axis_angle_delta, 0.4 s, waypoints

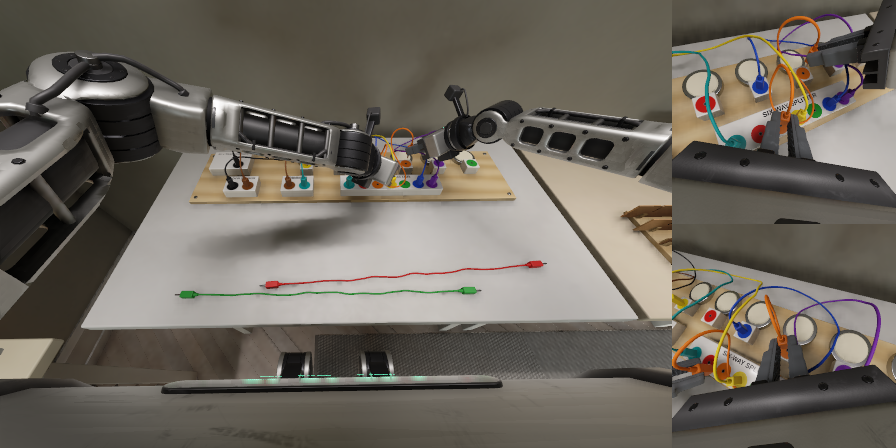R 613 -214 91, 58 41 -70, 57 -82 0, 12. L 531 -112 90, 58 -40 -71, -57 -82 0, 12. Base. Head -1 55. Camera 113 -1 466, 57 -1 -82, -1 -100 0

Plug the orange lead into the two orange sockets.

right position: 0.0 -0.2 -1.0; rotation: -0.99 0.16 -0.04 0.2; gripper: 0.0
left position: 0.0 0.0 -1.0; gripper: 0.0
base: 0.0 0.0 0.0
